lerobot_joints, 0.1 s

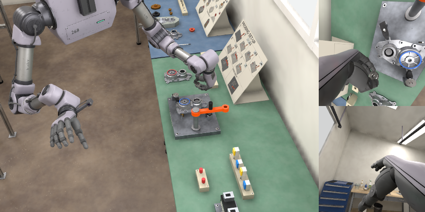R joints 2 25 129 146 50 -109, 569 -331 465, 88 -15 -44, 31 -50 80, 96, tips 15 -12 123, 26 105 124, 5 106 125, -16 106 122, -40 102 103. L joints -3 25 96 15 -109 26, 283 439 134, -75 -13 -64, -53 -45 71, 22, tips 15 -28 124, 22 -65 125, 5 -63 125, -12 -43 56, -28 -40 51. Torso joints 681. Base. Camera 1423 -562 1333, -63 41 -66, 60 80 -7
{"right_j1.pos": 2.1, "right_j2.pos": 25.1, "right_j3.pos": 128.9, "right_j4.pos": 146.1, "right_j5.pos": 50.0, "right_j6.pos": -108.8, "right_grip.pos": 100, "right_thumb_x.pos": 15.0, "right_thumb_y.pos": -12.1, "right_thumb_z.pos": 123.1, "right_index_x.pos": 25.9, "right_index_y.pos": 105.4, "right_index_z.pos": 124.4, "right_middle_x.pos": 5.0, "right_middle_y.pos": 106.3, "right_middle_z.pos": 125.3, "right_ring_x.pos": -16.1, "right_ring_y.pos": 106.2, "right_ring_z.pos": 121.7, "right_little_x.pos": -39.7, "right_little_y.pos": 102.0, "right_little_z.pos": 103.2, "left_j1.pos": -2.7, "left_j2.pos": 25.1, "left_j3.pos": 96.1, "left_j4.pos": 15.5, "left_j5.pos": -109.4, "left_j6.pos": 25.6, "left_grip.pos": 23, "left_thumb_x.pos": 15.4, "left_thumb_y.pos": -27.6, "left_thumb_z.pos": 123.9, "left_index_x.pos": 22.1, "left_index_y.pos": -65.0, "left_index_z.pos": 125.2, "left_middle_x.pos": 5.0, "left_middle_y.pos": -63.4, "left_middle_z.pos": 124.9, "left_ring_x.pos": -11.8, "left_ring_y.pos": -43.4, "left_ring_z.pos": 55.6, "left_little_x.pos": -27.8, "left_little_y.pos": -40.3, "left_little_z.pos": 50.9, "t1.pos": 681.0, "forward.pos": 0.0, "left.pos": 0.0, "turn_left.pos": 0.0}

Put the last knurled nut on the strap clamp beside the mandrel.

{"right_j1.pos": 2.1, "right_j2.pos": 25.2, "right_j3.pos": 128.9, "right_j4.pos": 146.2, "right_j5.pos": 50.0, "right_j6.pos": -108.8, "right_grip.pos": 100, "right_thumb_x.pos": 15.0, "right_thumb_y.pos": -12.0, "right_thumb_z.pos": 123.1, "right_index_x.pos": 25.9, "right_index_y.pos": 105.4, "right_index_z.pos": 124.4, "right_middle_x.pos": 5.0, "right_middle_y.pos": 106.3, "right_middle_z.pos": 125.3, "right_ring_x.pos": -16.1, "right_ring_y.pos": 106.2, "right_ring_z.pos": 121.8, "right_little_x.pos": -39.7, "right_little_y.pos": 102.0, "right_little_z.pos": 103.2, "left_j1.pos": -0.4, "left_j2.pos": 20.5, "left_j3.pos": 94.8, "left_j4.pos": 6.3, "left_j5.pos": -110.2, "left_j6.pos": 38.6, "left_grip.pos": 7, "left_thumb_x.pos": 16.9, "left_thumb_y.pos": -45.5, "left_thumb_z.pos": 118.6, "left_index_x.pos": 21.1, "left_index_y.pos": -55.0, "left_index_z.pos": 122.1, "left_middle_x.pos": 5.0, "left_middle_y.pos": -54.9, "left_middle_z.pos": 121.1, "left_ring_x.pos": -11.6, "left_ring_y.pos": -43.5, "left_ring_z.pos": 55.6, "left_little_x.pos": -27.4, "left_little_y.pos": -39.6, "left_little_z.pos": 51.5, "t1.pos": 681.0, "forward.pos": -0.1, "left.pos": 0.1, "turn_left.pos": 0.0}
